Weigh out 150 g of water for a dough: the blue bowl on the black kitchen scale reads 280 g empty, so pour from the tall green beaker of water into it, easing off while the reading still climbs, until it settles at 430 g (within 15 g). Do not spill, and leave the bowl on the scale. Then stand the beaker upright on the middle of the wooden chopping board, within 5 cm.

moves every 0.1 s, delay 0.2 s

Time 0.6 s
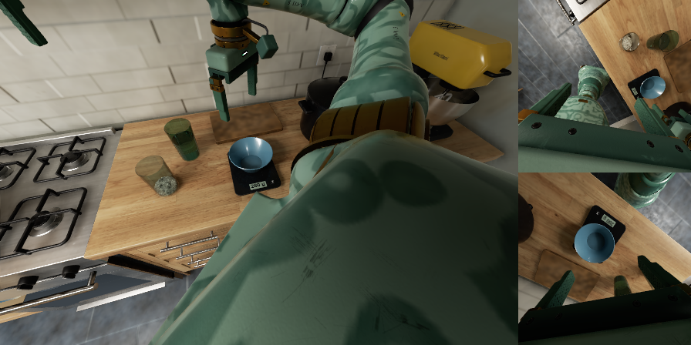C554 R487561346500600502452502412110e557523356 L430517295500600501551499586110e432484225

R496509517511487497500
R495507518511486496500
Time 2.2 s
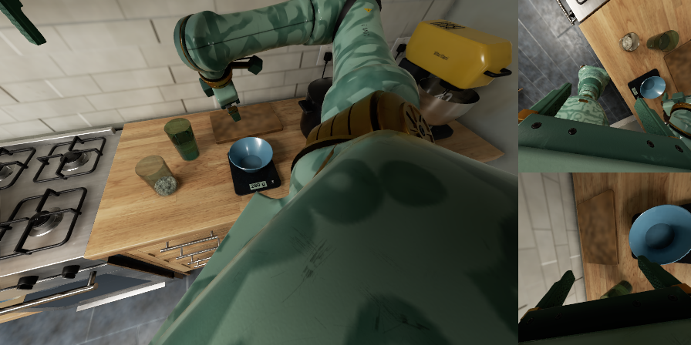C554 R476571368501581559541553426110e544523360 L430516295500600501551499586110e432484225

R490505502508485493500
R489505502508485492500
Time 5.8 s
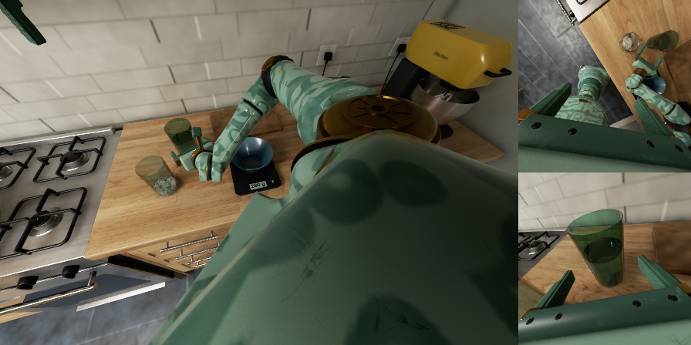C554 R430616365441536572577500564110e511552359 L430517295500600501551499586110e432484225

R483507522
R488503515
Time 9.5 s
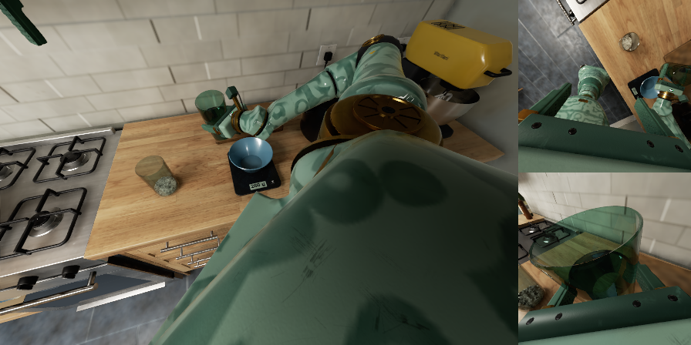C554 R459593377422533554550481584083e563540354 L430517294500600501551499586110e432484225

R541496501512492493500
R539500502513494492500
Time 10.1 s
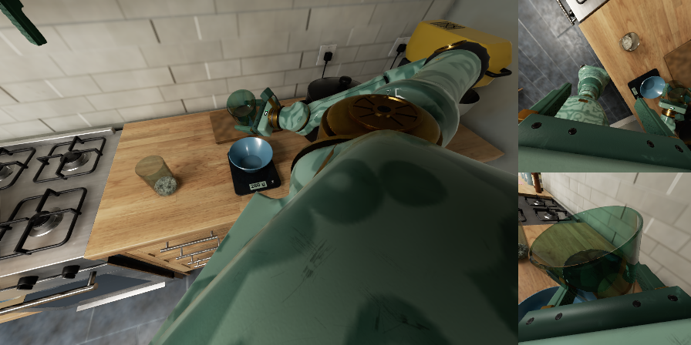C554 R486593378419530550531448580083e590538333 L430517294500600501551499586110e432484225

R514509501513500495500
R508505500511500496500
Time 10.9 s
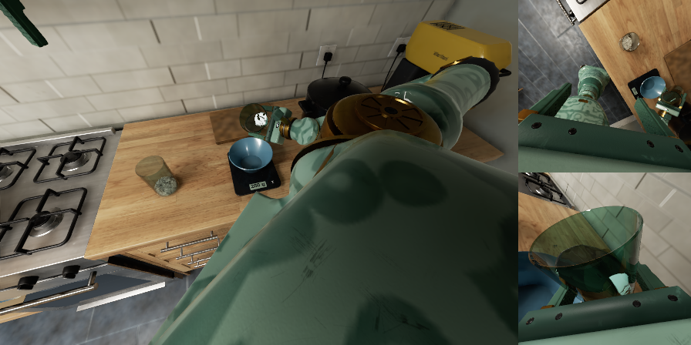C554 R493599379421525556524429566083e592541330 L430517295500600501551499586110e431484225

hold
hold
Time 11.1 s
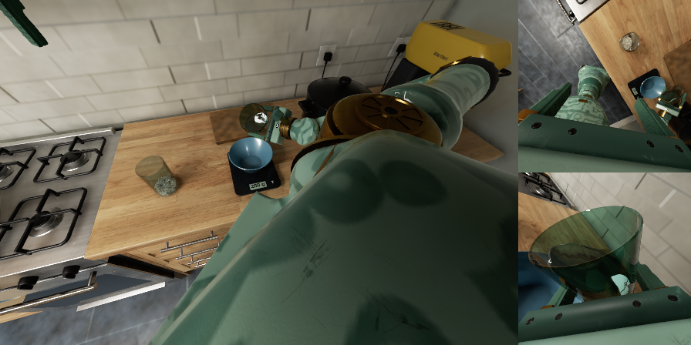C554 R493598379421525556524429566083e592541330 L430517295500600501551499586110e431484225

hold
hold
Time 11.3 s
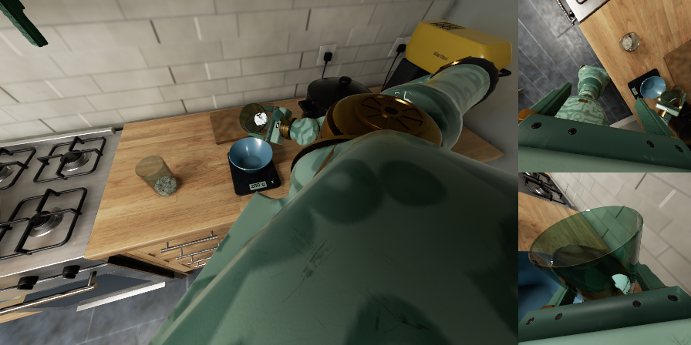C554 R493598379421525556524429566083e592541330 L430517295500600501551499586110e431484225

hold
hold
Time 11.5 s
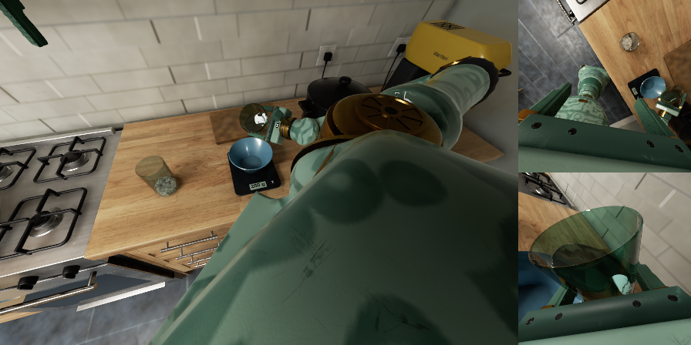C554 R493598379421525556524429566083e592541330 L430517295500600501551499586110e431484225

hold
hold
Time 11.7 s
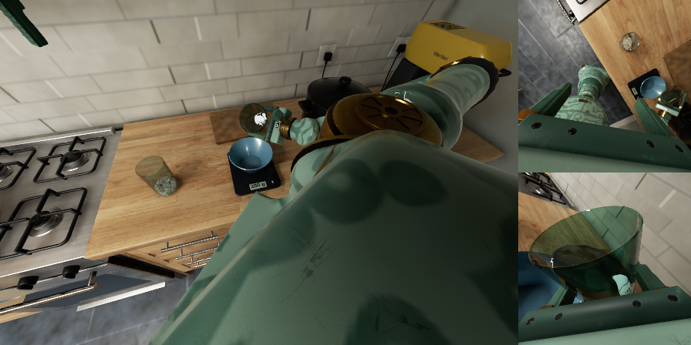C554 R493598379421525556524429566083e592541330 L430517295500600501551499586110e431484225

R500498499502500499500
R500498498504500498500e495496505
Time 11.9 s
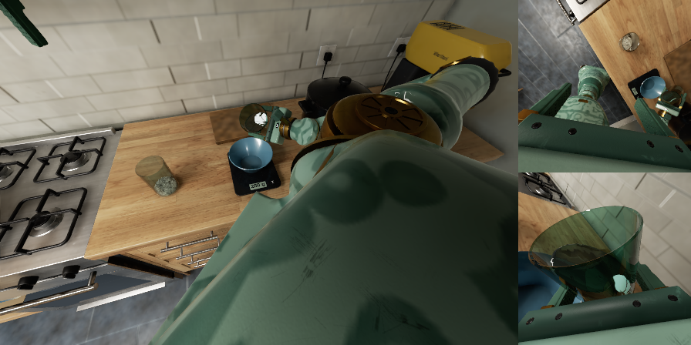C554 R493598379421525556524429566083e592541330 L430517295500600501551499586110e431484225

R500498498507500498500e493493509
R500499499508500497500e492493510
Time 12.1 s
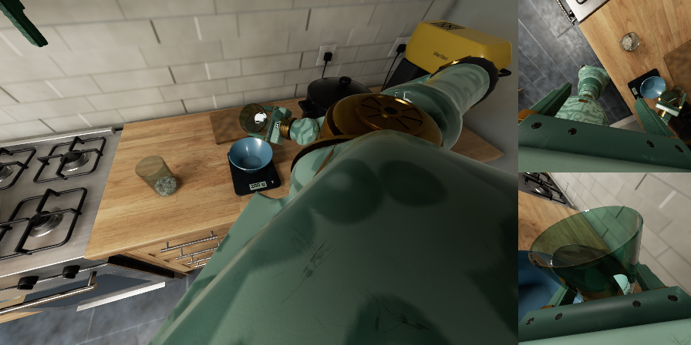C554 R493598379421525557523427564083e592541330 L430517295500600501551499586110e431484225

R500498501509500497500e492494510
R501497501509500497500e492492510
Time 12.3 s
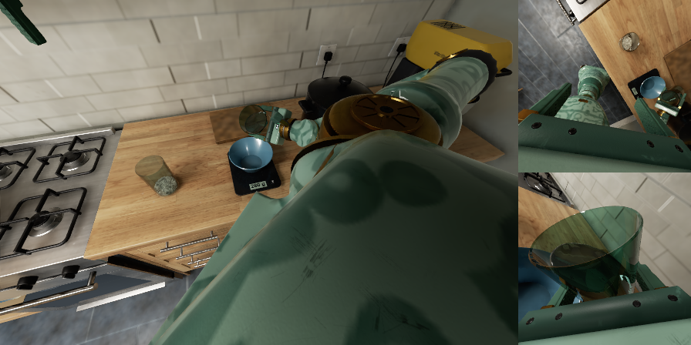C554 R493598379422523558522423560083e591539332 L430516294500600501551499586110e432484225

R501497500509500496500
R501497499509501496500e493494508
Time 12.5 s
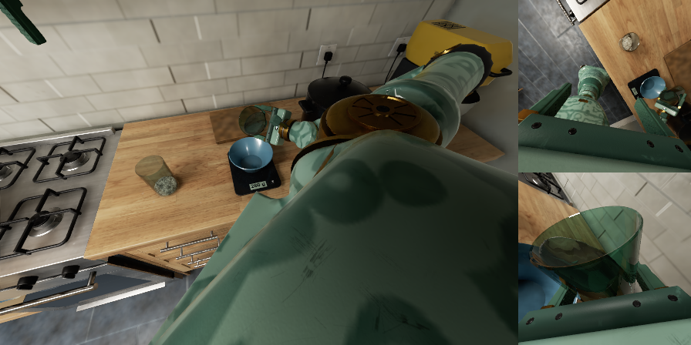C554 R493598379422521559520419555083e589538334 L430516294500600501551499586110e432484225

R500497499507500498500
R500498500504500499500e495497505
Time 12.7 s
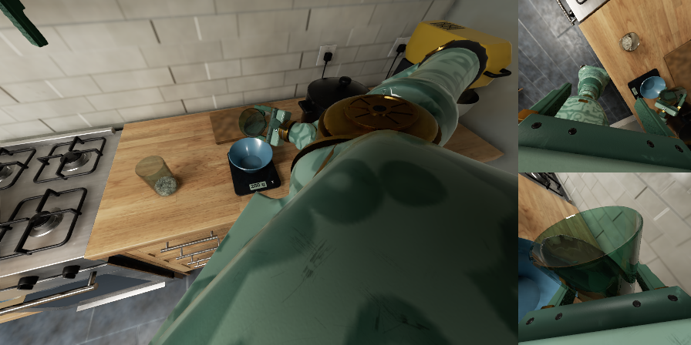C554 R493598380423519561518415549083e587537336 L430517295500600501551499586110e431484225

R500498500503500499500e495496505
Re496496504
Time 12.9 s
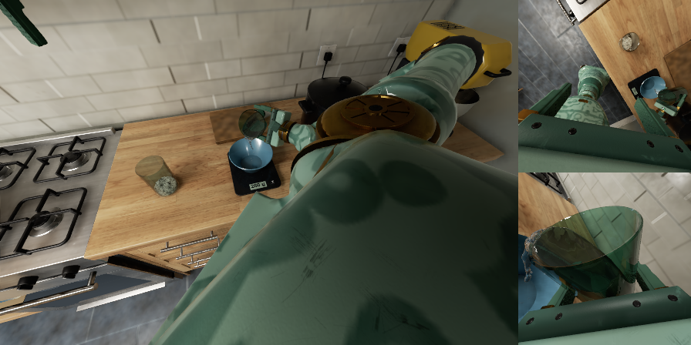C554 R493598380423517562517413546083e586536338 L430517295500600501551499586110e432484225

R500498499502500500500
R500498499502500500500
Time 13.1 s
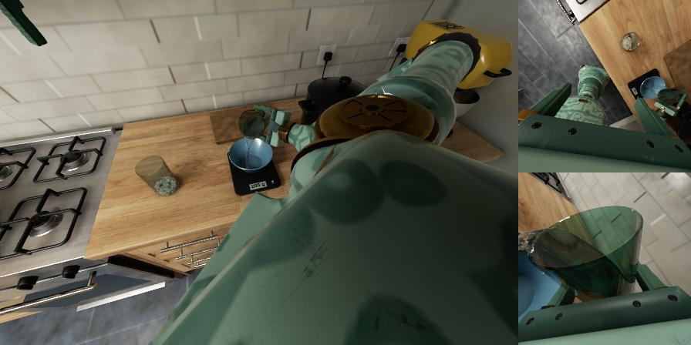C554 R493598380423517562516412544083e585535339 L430517295500600501551499586110e432484225

R500498499501500499500
R500498499501500499500
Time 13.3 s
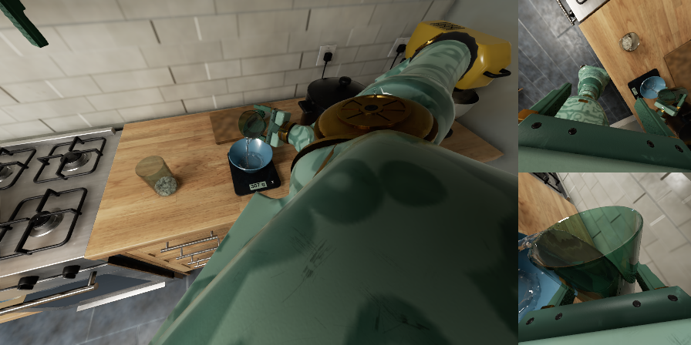C554 R493598380423516562516411543083e584535340 L430517295500600501551499586110e431484225

R500498499502500499500
hold
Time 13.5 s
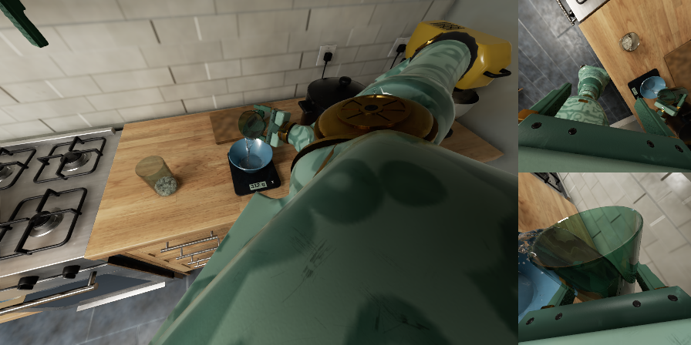C554 R493598380424516562515411542083e584535340 L430517295500600501551499586110e431484225

R501498499502500500500
R501498499502500500500
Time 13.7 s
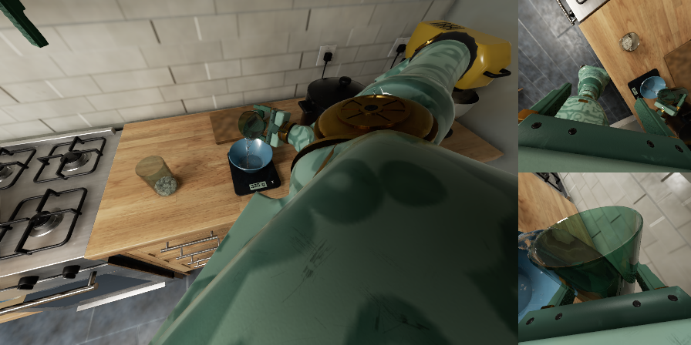C554 R493598380424516563515410541083e584535340 L430517295500600501551499586110e431484225

hold
R500498499501500499500
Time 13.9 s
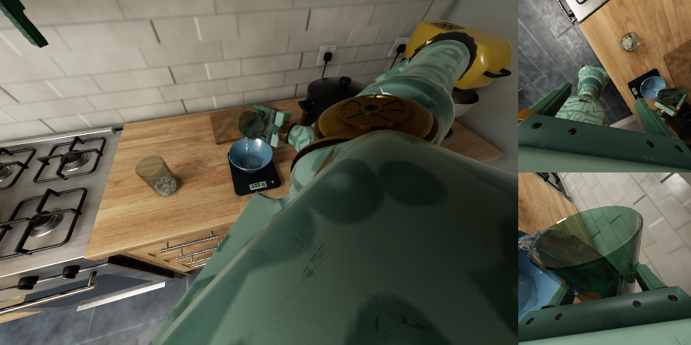C554 R493597380424515563515410540083e584535340 L430517295500600501551499586110e431484225

R500498499502500499500
hold
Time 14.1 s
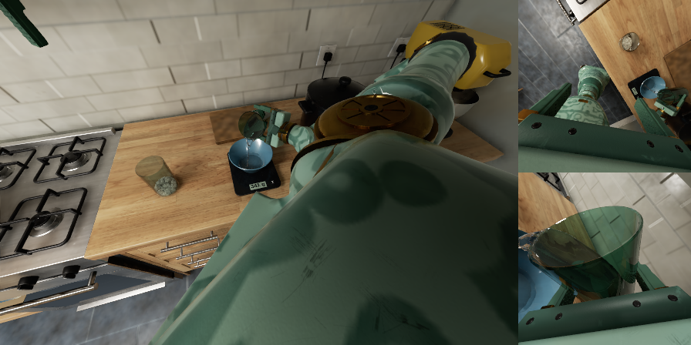C554 R493597380424515563515409540083e584535340 L430517295500600501551499586110e431484225

R500499499502500500500
R500498499
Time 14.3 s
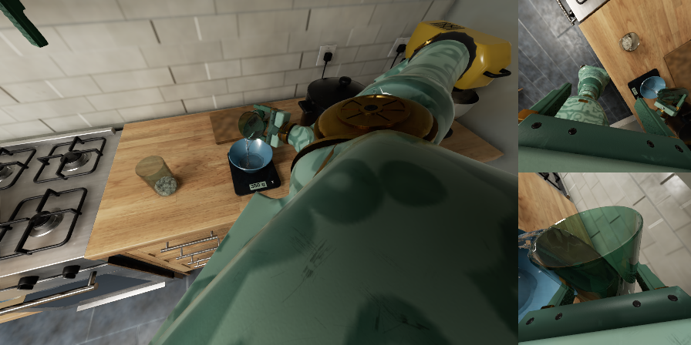C554 R493597380424515563514409538083e584535340 L430517295500600501551499586110e431484225

R500498499502500499500
R500498499
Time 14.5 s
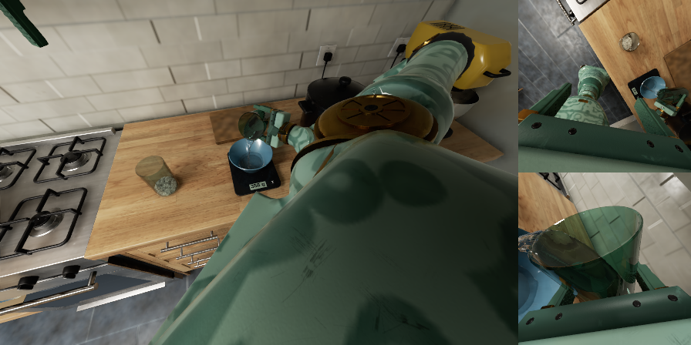C554 R493598380424514563514408537083e584535340 L430517295500600501551499586110e431484225

hold
R500498499502500500500
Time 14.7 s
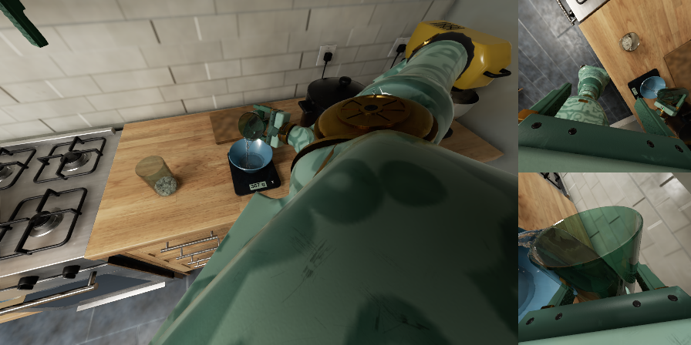C554 R493597380424514563513408536083e583535340 L430517295500600501551499586110e431484225

hold
R500498499502500499500
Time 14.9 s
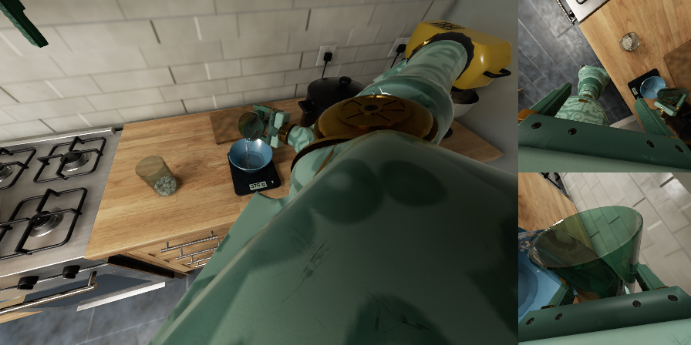C554 R493597380424514563513408536083e583535340 L430517295500600501551499586110e431484225

hold
hold
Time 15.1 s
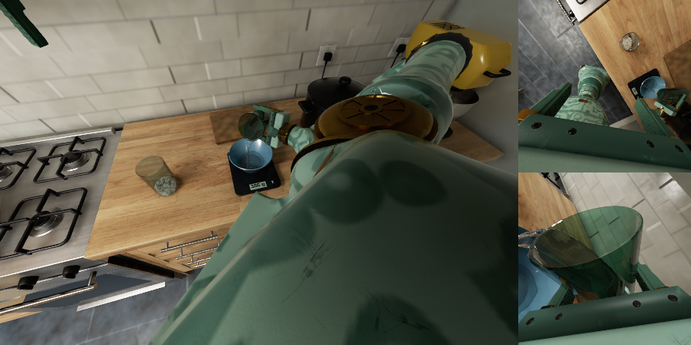C554 R493597379424513564513407535083e583535341 L430517295500600501551499586110e431484225

R500498499502500500500e497497503
Re495498504
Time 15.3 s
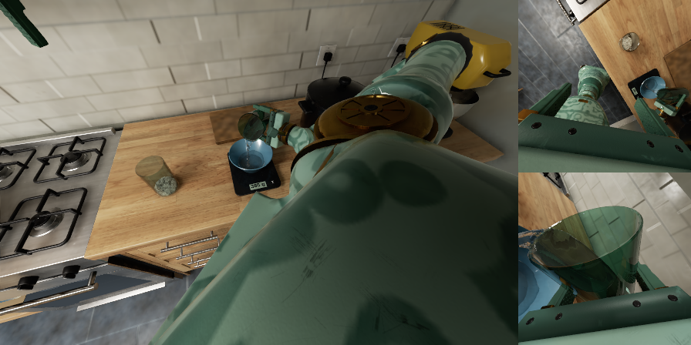C554 R493597379424513564512407534083e583535341 L430517295500600501551499586110e431484225

hold
R500499500499500500500e499497501
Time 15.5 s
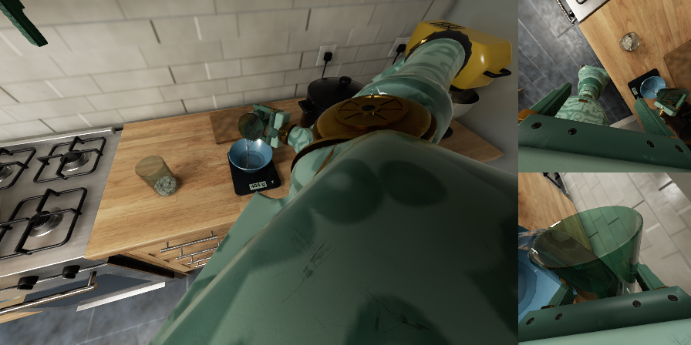C554 R493597379424512564512406533083e583535341 L430517295500600501551499586110e431484225

R501499500496500501500e499497500
R501500499493500503500
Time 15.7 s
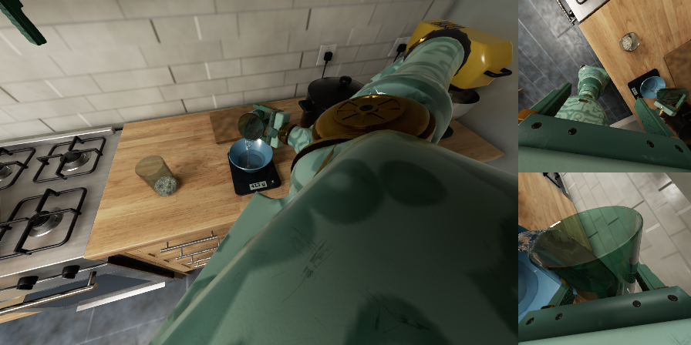C554 R493597379424512564512406533083e582534342 L430516294500600501551499586110e432484225

R500501499491500503500
R500500500491500503500
